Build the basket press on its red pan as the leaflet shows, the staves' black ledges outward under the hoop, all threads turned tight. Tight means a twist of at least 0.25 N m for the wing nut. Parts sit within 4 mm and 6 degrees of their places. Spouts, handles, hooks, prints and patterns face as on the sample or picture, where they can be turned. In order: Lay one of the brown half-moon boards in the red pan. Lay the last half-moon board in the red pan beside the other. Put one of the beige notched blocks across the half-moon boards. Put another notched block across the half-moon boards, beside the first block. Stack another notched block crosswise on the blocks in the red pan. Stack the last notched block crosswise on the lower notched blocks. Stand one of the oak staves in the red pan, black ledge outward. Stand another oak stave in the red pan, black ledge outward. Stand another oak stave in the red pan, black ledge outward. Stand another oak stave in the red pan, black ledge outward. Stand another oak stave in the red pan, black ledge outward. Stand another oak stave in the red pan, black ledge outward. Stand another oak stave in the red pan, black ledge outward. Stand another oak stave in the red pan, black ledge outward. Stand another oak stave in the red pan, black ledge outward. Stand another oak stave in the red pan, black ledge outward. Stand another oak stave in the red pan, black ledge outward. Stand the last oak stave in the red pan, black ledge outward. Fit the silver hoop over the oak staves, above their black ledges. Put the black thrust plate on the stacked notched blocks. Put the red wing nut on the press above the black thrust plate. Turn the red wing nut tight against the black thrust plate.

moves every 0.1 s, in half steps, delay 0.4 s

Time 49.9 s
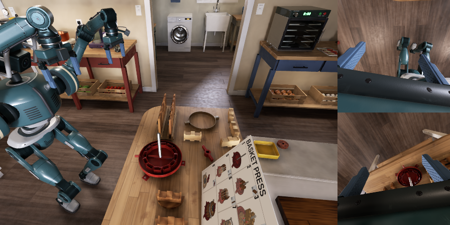C537 R397575402500600500538500593110e332552383 L423586489499600500464499407110e370560532

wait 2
L500502502500502500500
L502504508498504498500
L504506512496506498500
L504510518496508498500e492508518
L504514520496510496500e488508522
L502516524496514496500e490514528
L504522528494516494500e490520532
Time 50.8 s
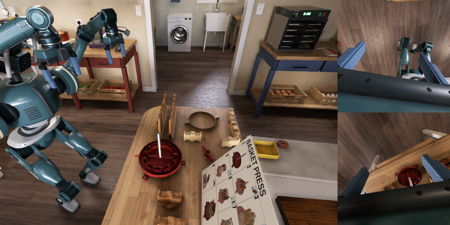C537 R397575402500600500538500593110e332552383 L424587490500600499462499408110e369561533

L506526528492520494500e488526536
L506530528492524494500e488530538
L506534528490526492500e488534542
L504540526490528490500e486540544
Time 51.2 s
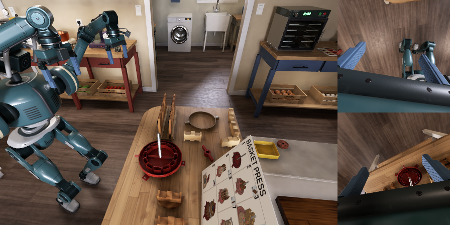C537 R397575402500600500538500593110e332551383 L424590495503600495453497412110e368563538

L504546522490532488500e486544544
L504550516488538486500e488552544
L502554508488542486500e492558544
L502558496486546484500e496564540
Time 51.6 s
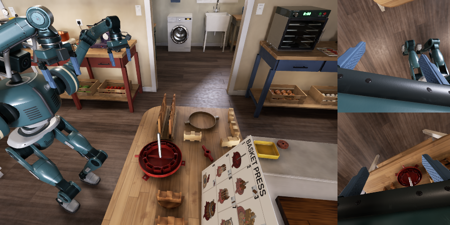C537 R397575402500600500538500593110e332552383 L426597501507599487438494422110e365570546

L500560484486548480500e498570536
L496560472484554476500e502578532
L494556456484558472500e506580526
L492552440482560468500e510584520
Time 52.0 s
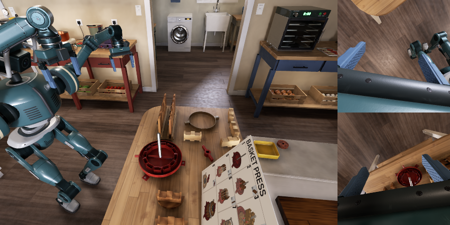C537 R397575402500600500538500593110e332552383 L426609504511596475417495445110e363582556

L498536424476556460500e518586510
L518504414466538454500e526588504
L546458416454510454500e528578494
Re500500498 L570412428442486460500e530562488
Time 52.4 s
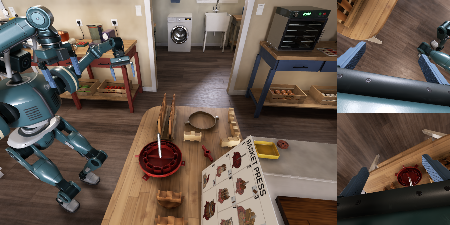C537 R397575402500600500538500593110e332552383 L425622495516589457402510484110e363598563

L580376446432472468500e532548484
L578350462424470472500e534538480
L564334474420474474500e536532478
L544324484418484474500e538520474
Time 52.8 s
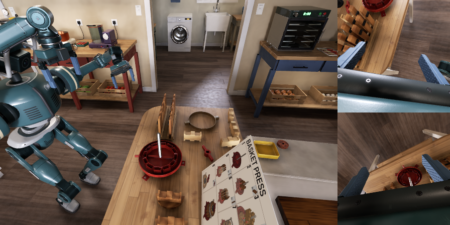C537 R397575402500600500538500593110e332552383 L432619477532564430409541496110e368617564

L522316492418492470500e542516470
L504322502426498464500e542506468
L488336508444496446500e542498466
L476366510470482424500e530492476
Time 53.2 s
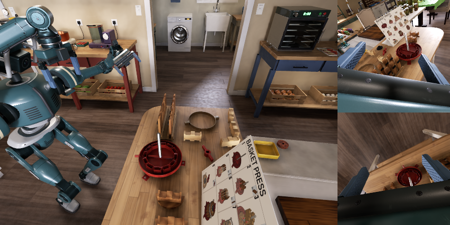C537 R397575402500600500538500593110e332552383 L447586469555510417423545454110e376626560

L464406504494466410500e520488484
L456440496508456404500
L448462484516452402500
L438480470520454402500
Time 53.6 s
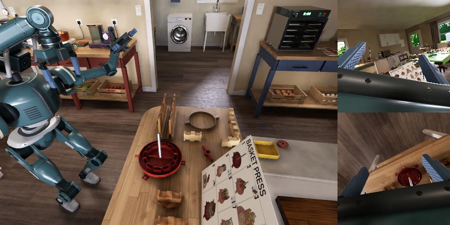C537 R397575402500600500538500593110e332551383 L446549468550453427440543432110e385628552

L428496460522458400500
L420514452524462398500
L418534446524466400500e504484498
L418554440524472400500e504482498
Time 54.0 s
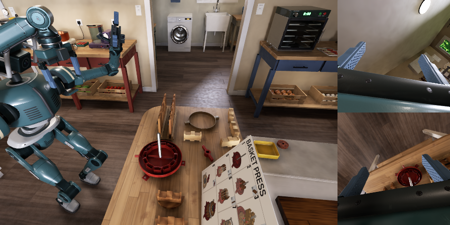C537 R397575402500600500538500593110e332552383 L435537465527429435508569428110e389626549

L424574440524478400500e504482498
L432590444524484400500e508484492
L440606450526488402500e506486494
L452616458528494408500e502484494
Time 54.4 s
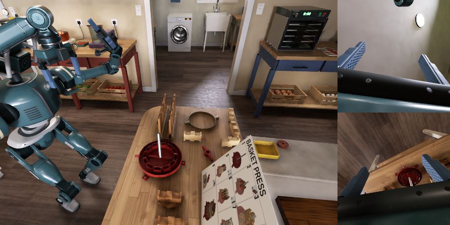C537 R397575402500600500538500593110e332552383 L418541454491434425574546451110e391622548

L466624466528500410500e506482492
L480630478530504414500e506484492
L492634490532508418500e506486492
L502628504534512424500e504484494
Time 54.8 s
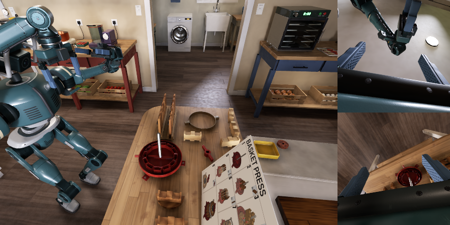C537 R397575402500600500538500593110e332552383 L403562442462468413593488464110e392619546

L514624514534516430500e504484494
L522616524534516436500e502486496
L530608534536518440500e502486496
L534596544538518446500e502486496
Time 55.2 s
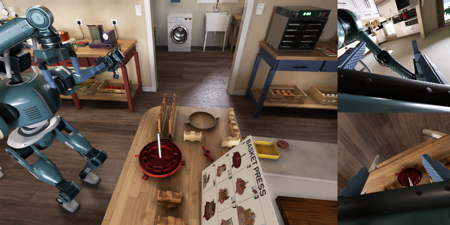C537 R397575402500600500538500593110e332552383 L399591438453516413567443453110e393616545

L538584548538518452500e502486496
L538574550536520458500e502486496
L536562552536520462500e502488496
L532550554536520466500e502490496
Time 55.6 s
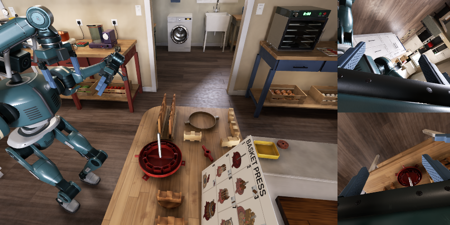C537 R397575402500600500538500593110e332552383 L404616444461559429528435430110e393613545

L528538552534520470500e502484494
L526530548534520474500
L522520546532520476500
L518512540528518478500
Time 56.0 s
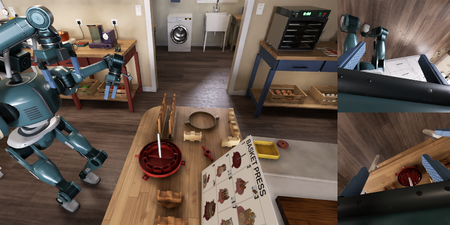C537 R397575402500600500538500593110e332552383 L413631456475585454498452412110e394610544

L514506534526516482500e502484494
L512504530522514486500e500484496
L510500524518512490500
L506500520514510492500
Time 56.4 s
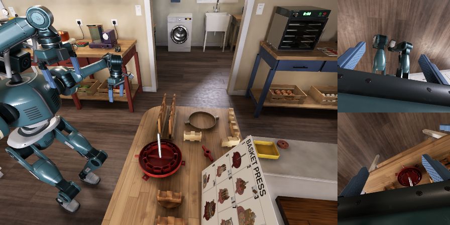C537 R397575402500600500538500593110e332552383 L418637466489597480477478405110e394608543

L504498512510506494500
L502498506506502496500
L502500502
hold
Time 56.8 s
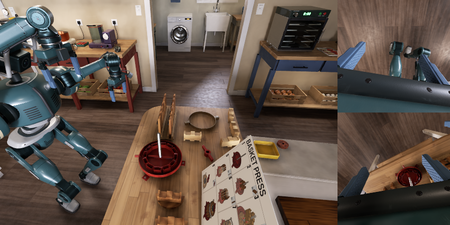C537 R397575402500600500538500593110e332552383 L420638472498600496465495406110e395605542

hold
hold
R500496500 L500496500
R500484500e500484502 L500484500e500480500
R500468500e498466500 L500468500e500464500
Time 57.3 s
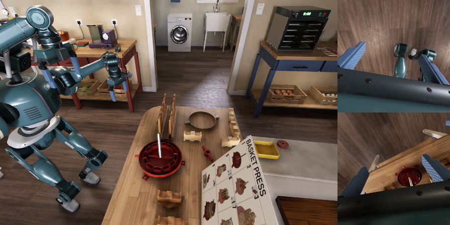C537 R397575402500600500538500593110e332552383 L421638474500600500463500407110e395605541

R500456500e500458502 L498454500e500456498
R500448500e506462504 L498448500e502454496
R500454500e504462502 L500454500e502458498
R500460500e500460500 L502460500e500460498
R500462500e500460500 L500462500e500460500
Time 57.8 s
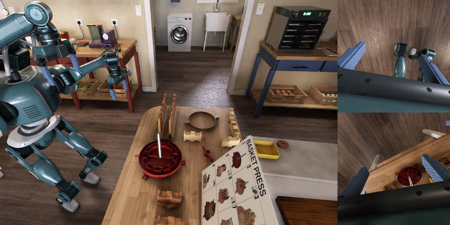C537 R397571402500600500538500593110e332548383 L421634474500600500464500407110e395601541

R500462500e500460500 L500462500e500460500
R500466500e496458498 L500466500e500462500
R500478500e492462494 L500478500e500470502
hold
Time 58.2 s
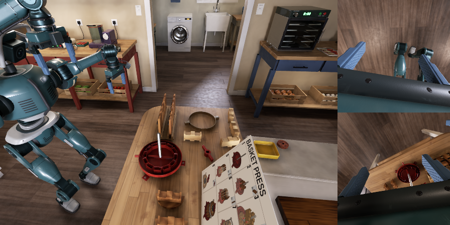C537 R397561402500600500538500593110e332540383 L421623474500600500463500407110e395591541

R500500500
hold
hold
hold
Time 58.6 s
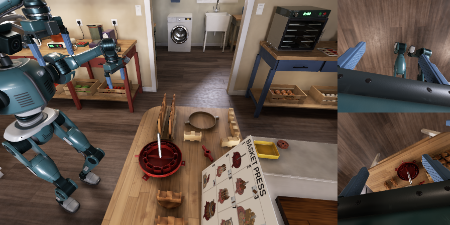C537 R397554402500600499538500593110e332531383 L421616474500600500464500407110e395583541

R500500500 B502500500
B509500500
B519501500
B530501500
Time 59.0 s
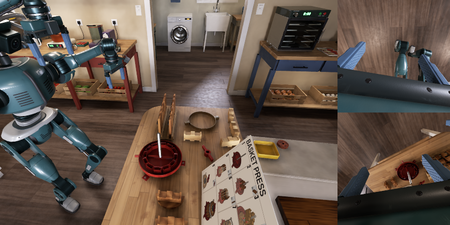C537 R397554402500600500538500593110e332530383 L421616474500600500464500407110e395583541

B540501500
B548501499
B555501499
B560501500
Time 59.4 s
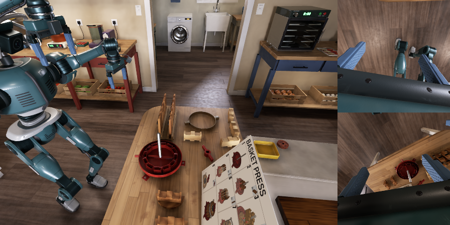C537 R401553400500600499538500593110e335530381 L426616472500600500463500407110e398583540

B563502500
B566502500
B566502499
B564502499
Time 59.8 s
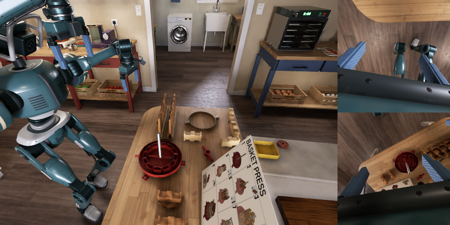C537 R422554392500600499538500593110e354530374 L447616464500600500463500407110e418583533

B561501500
B556501500
L500500500 B549501500
B541501500
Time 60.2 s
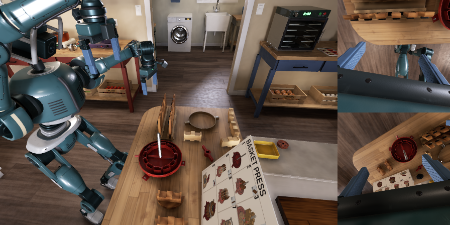C537 R450554382500600500538500593110e381530364 L474616454500600500463500407110e445583523

B533501500
B523501499
B512500499
hold
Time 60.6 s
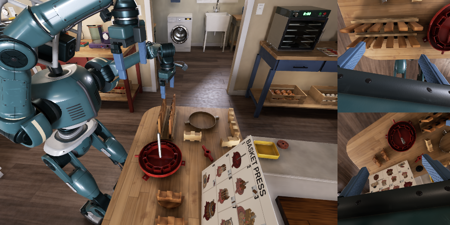C537 R473554373500600500538500593110e405530355 L497616445500600500463500407110e469583514

hold
hold
hold
hold
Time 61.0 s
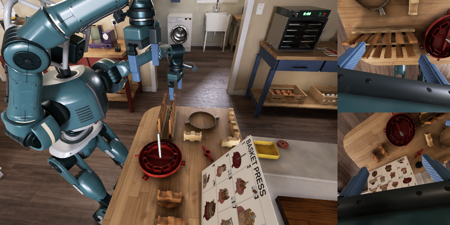C537 R481554370500600500538500592110e415530352 L505617442500600500463500407110e479583510

hold
E499501
E484515
E460539
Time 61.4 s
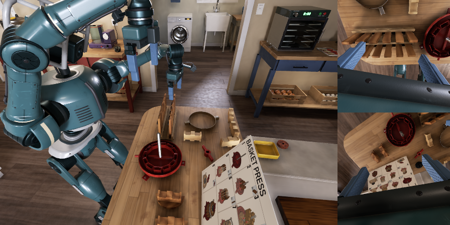C537 R480554370500600500538500592110e415530352 L505616442500600500463500407110e479583510

E437560
E430566
E446551
hold
hold
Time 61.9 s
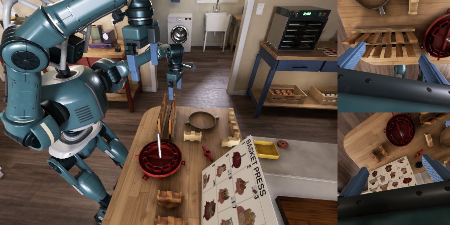C537 R480554370500600500538500592110e415530352 L505616442500600500463500407110e479583510

hold
hold
hold
hold
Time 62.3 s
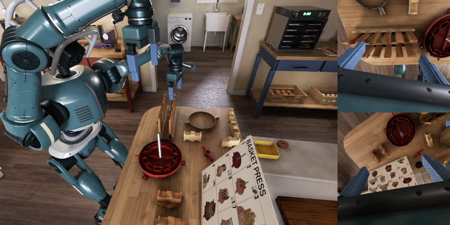C537 R480554370500600500538500592110e415530352 L505616442500600500463500407110e479583510

R500510494500500500460 L507504496500500500460
R501524485500500500460e493500475 L520512489500500500460
R505544471499498498460e493502449 L535522479499496498460
R507564458499498498460e492508427 L553530469498494494460
R508582444499496496464e492518410 L569538460496488489463
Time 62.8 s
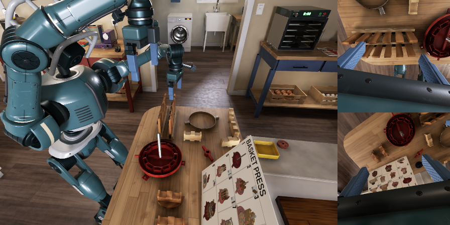C537 R480554370500600500538500592110e415530352 L505616442500600500463500407110e479583510

R510596435497492492500 L583546452494480483500
R511604433497488491500e488530411 L593552449495476479500
R511606433497488491500e490538415 L596554448494476477500
R511606433499488490500e490538427 L598554447496476476500
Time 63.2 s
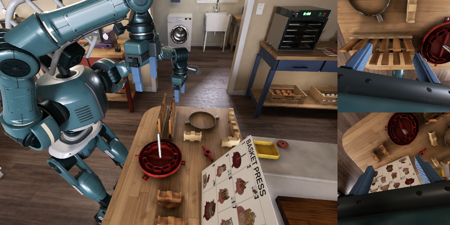C537 R481563364501600499537501593079e413531341 L512621438502600499465500406080e482584506

R511606433499488490500e490540434 L599554449498474475500
R510608435497488491500e497552429 L599554449498474475500
R510608437497488491500e497560431 L596556448499474477500
R511610435499490490500e496570434 L591558452499476479500
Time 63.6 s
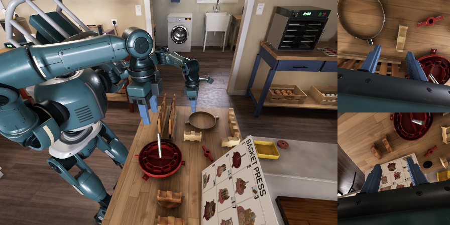C537 R483586350507600497530501595052e411538321 L532632427516599497481500402052e488586495

R511610435499490490500e494570441 L584558456500480481500
R511608439499488490500e493576443 L568554464499488485500
R510608442499488490500 L550550472499494492500
R509610440499490490500e492576458 L530540483
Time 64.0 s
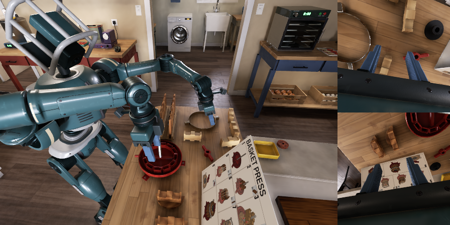C537 R485610335514599496521500598052e410549306 L553644416533595501501501400052e494591479

R508606444499492492500e495574466 L513526494
R507596453 L506512498
R505578466499498498500
R503556478
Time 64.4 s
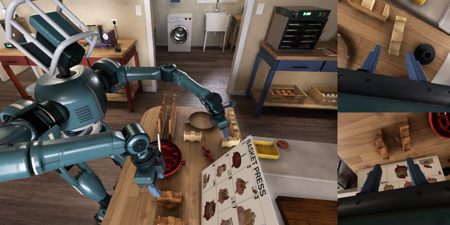C537 R488635321522598498512500599052e409565294 L568656408541591505511500401052e496598462

R501534489
R499514496
hold
R500500500
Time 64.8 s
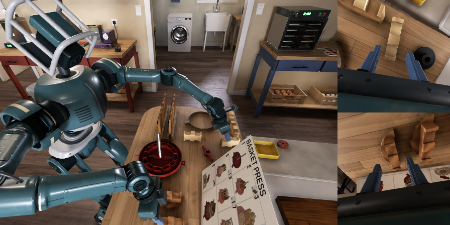C537 R489656311525597498508500600052e409578289 L570659406542591504511500401052e496600459

hold
hold
R499506504
R498516507498500501500e504512499
R498524507e503522497
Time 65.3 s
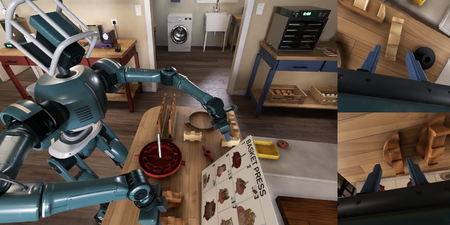C537 R489661310526597498508500600052e409581288 L570659407542591504511500401052e496600459

R499528504498500501500
R501534502
R500538500
R498534501
R501524502
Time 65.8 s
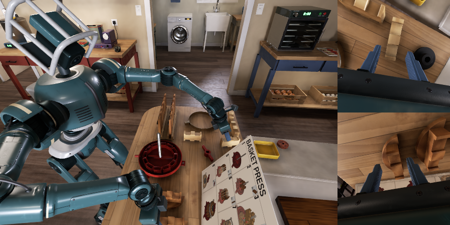C537 R489664311525597497508501600052e410583288 L570659407542591504511500401052e496600459

R501512502
hold
hold
R499498498500500500460
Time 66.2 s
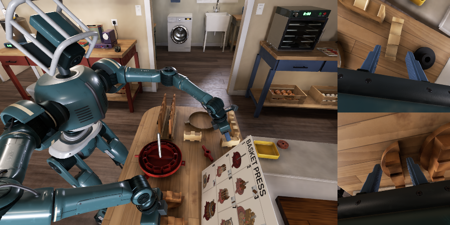C537 R489671311525597497508501600052e412587288 L570659407542591504511500401052e496600459

hold
hold
hold
hold
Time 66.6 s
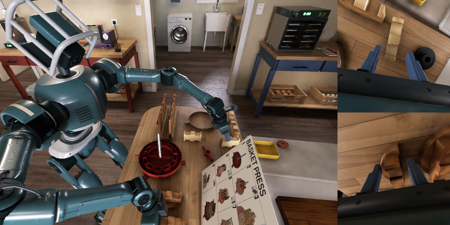C537 R489673311525597497507501600052e412588289 L570659407542591504511500401052e496600459

hold
hold
hold
R500490500
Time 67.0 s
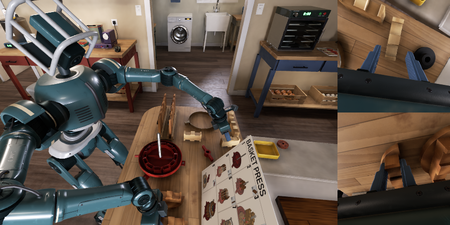C537 R489673311525597497507501600026e412588288 L570659407542591504511500401052e496600459

R501476502
R501464510499502498500
R502458518499504498500
R503450533500514500500
R504442549501526502500
R506436561500544500500
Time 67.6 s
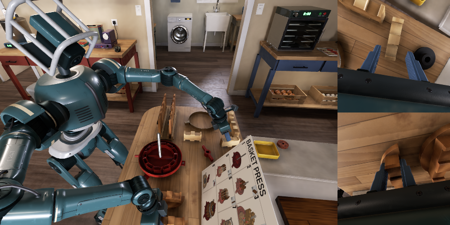C537 R489671311525597497508502600025e411587288 L570659407542591504511500401052e496600459

R507434570502560499500e541450541
R506434572502574499500e548444553
R503436571503584501500e551450561
R503436571503588501500e551454567
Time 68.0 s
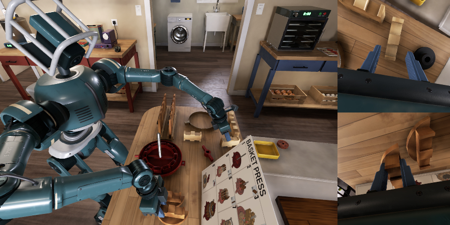C537 R489660318525597494519502598025e413581290 L570659407542591504511500401052e496600459

R502436573502588499500e548458572
R502438573500588500500e543462576
R502440573500588500500e539468577
R503440575502586499500e535472577
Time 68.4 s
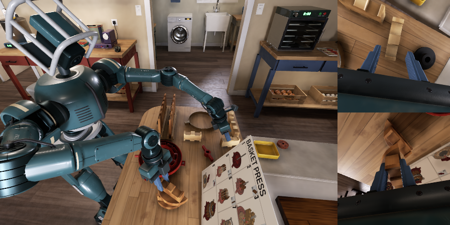C537 R491645333518597482567502575025e423570301 L570659407542591504511500401052e496600459

R501440578500588500500e529474579
R501442578500588500500e525480580
R502446580500586500500e523486579
R501450584500586500500e521492580
